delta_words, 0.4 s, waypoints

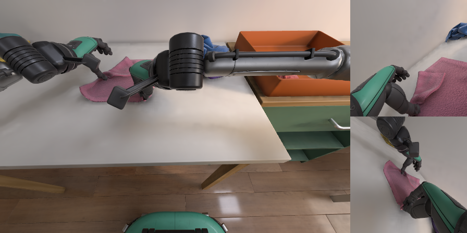R -92 261 278, -16 96 22, -62 -27 74, 0, tips 15 40 125, 22 51 126, 5 52 126, -12 51 120, -28 49 109. L -242 243 407, 5 87 50, -7 50 -86, 80, tips 15 1 124, 21 -94 125, 4 -94 125, -12 -95 121, -27 -94 107. Base. Head 0 32. Camera 1087, 0 80 59, 100 0 0

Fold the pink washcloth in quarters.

R right 0 tipaway 1 tipleft 1t505536481i496478489m500488494r500500500 L left 10 away 30 tipaway 0 close 1t500500500i500500500m500500500r500500500l500499499 B500500500 E502500
